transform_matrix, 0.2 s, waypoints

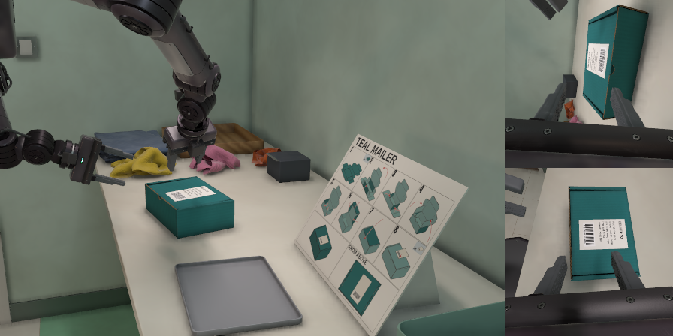R 479 -121 189, 16 60 -78, 99 -8 14, 60. L 376 11 153, 91 -22 -34, -34 3 -94, 60. Base. Camera -102 -1261 535, 54 79 -27, 83 -56 1
right matrix: -0.022 0.988 0.156 0.479 0.793 -0.078 0.604 -0.121 0.609 0.137 -0.782 0.189; gripper: 0.060
left matrix: -0.220 -0.345 0.913 0.376 -0.974 0.028 -0.225 0.011 0.052 -0.938 -0.342 0.153; gripper: 0.060
base: 0.000 0.000 0.000

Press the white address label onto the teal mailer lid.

right matrix: -0.022 0.987 0.156 0.478 0.793 -0.078 0.604 -0.122 0.609 0.137 -0.781 0.189
left matrix: -0.221 -0.344 0.913 0.375 -0.974 0.029 -0.225 0.010 0.051 -0.938 -0.342 0.153
